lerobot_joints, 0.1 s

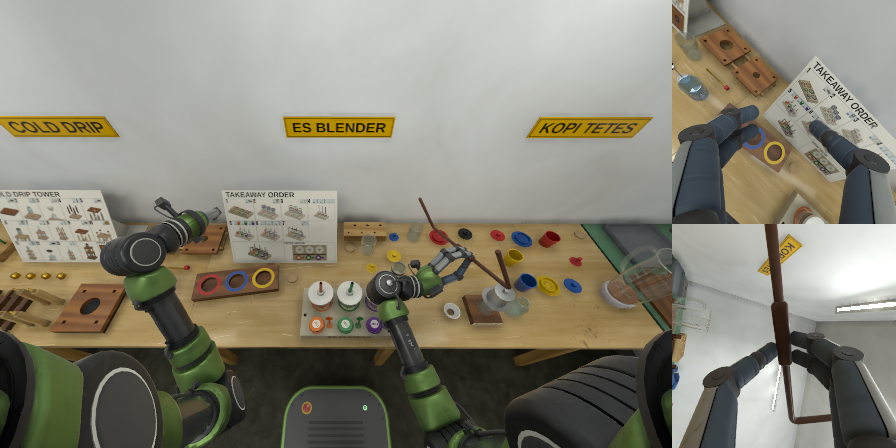R joints -18 -11 111 -82 -102 56, 445 -342 327, 39 -81 43, 26 55 79, 11, tips 0 -14 145, 12 14 146, -12 14 146. L joints 29 3 139 43 -86 109, 525 364 364, 63 25 -74, 59 -77 25, 55, tips 0 37 145, 12 -35 147, -12 -35 147. Torso joints 676. Base. Head 0 52. Camera 108 1 896, 62 0 -78, 0 -100 0
{"right_j1.pos": -18.5, "right_j2.pos": -10.7, "right_j3.pos": 111.0, "right_j4.pos": -81.6, "right_j5.pos": -102.4, "right_j6.pos": 56.1, "right_grip.pos": 8, "right_thumb_x.pos": 0.0, "right_thumb_y.pos": -14.0, "right_thumb_z.pos": 144.9, "right_index_x.pos": 11.5, "right_index_y.pos": 13.7, "right_index_z.pos": 146.2, "right_middle_x.pos": -11.5, "right_middle_y.pos": 13.7, "right_middle_z.pos": 146.4, "left_j1.pos": 28.7, "left_j2.pos": 2.7, "left_j3.pos": 139.1, "left_j4.pos": 43.0, "left_j5.pos": -86.5, "left_j6.pos": 109.2, "left_grip.pos": 43, "left_thumb_x.pos": 0.0, "left_thumb_y.pos": 36.5, "left_thumb_z.pos": 145.0, "left_index_x.pos": 11.5, "left_index_y.pos": -35.3, "left_index_z.pos": 146.8, "left_middle_x.pos": -11.5, "left_middle_y.pos": -35.5, "left_middle_z.pos": 146.6, "t1.pos": 676.3, "forward.pos": 0.0, "left.pos": 0.0, "turn_left.pos": 0.0, "pan.pos": -0.1, "tilt.pos": 51.6}

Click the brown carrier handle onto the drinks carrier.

{"right_j1.pos": -21.0, "right_j2.pos": -14.5, "right_j3.pos": 111.5, "right_j4.pos": -89.6, "right_j5.pos": -102.6, "right_j6.pos": 48.4, "right_grip.pos": 0, "right_thumb_x.pos": 0.0, "right_thumb_y.pos": 1.0, "right_thumb_z.pos": 138.6, "right_index_x.pos": 11.5, "right_index_y.pos": 2.5, "right_index_z.pos": 141.9, "right_middle_x.pos": -11.5, "right_middle_y.pos": 2.3, "right_middle_z.pos": 142.1, "left_j1.pos": 28.7, "left_j2.pos": 2.7, "left_j3.pos": 139.1, "left_j4.pos": 43.0, "left_j5.pos": -86.5, "left_j6.pos": 109.2, "left_grip.pos": 44, "left_thumb_x.pos": 0.0, "left_thumb_y.pos": 36.7, "left_thumb_z.pos": 145.0, "left_index_x.pos": 11.5, "left_index_y.pos": -35.7, "left_index_z.pos": 146.9, "left_middle_x.pos": -11.5, "left_middle_y.pos": -35.8, "left_middle_z.pos": 146.7, "t1.pos": 676.4, "forward.pos": 0.0, "left.pos": 0.2, "turn_left.pos": 0.0, "pan.pos": -0.1, "tilt.pos": 51.6}
